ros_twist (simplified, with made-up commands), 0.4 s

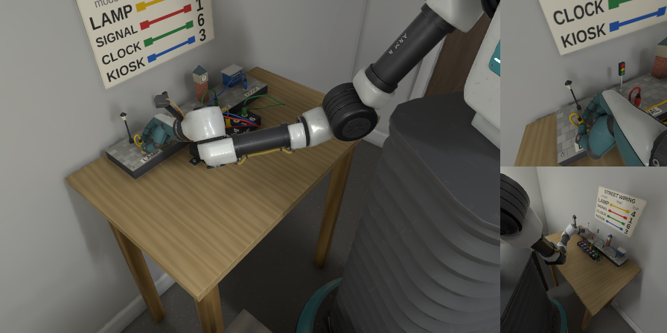R 613 -411 45, 76 2 -65, 2 -100 -1, 0, tips 18 35 107, 19 57 108, 6 45 63, -10 43 56, -22 42 50. Base. Camera 498 332 633, -16 -71 -69, -97 23 -1

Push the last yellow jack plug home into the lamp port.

twist: {linear: {x: 0.004, y: 0.001, z: 0.015}, angular: {x: 0.01, y: 0.26, z: 0.00}}
gripper: {position: 0.004}
thumb: {thumb_x: -0.011, thumb_y: -0.079, thumb_z: 0.052}
index: {index_x: -0.017, index_y: 0.076, index_z: 0.051}
middle: {middle_x: 0.000, middle_y: -0.004, middle_z: 0.027}
ring: {ring_x: 0.002, ring_y: -0.004, ring_z: 0.018}
little: {little_x: 0.001, little_y: -0.008, little_z: 0.022}
cmd_vel: {linear: {x: 0.000, y: 0.000}, angular: {z: 0.000}}
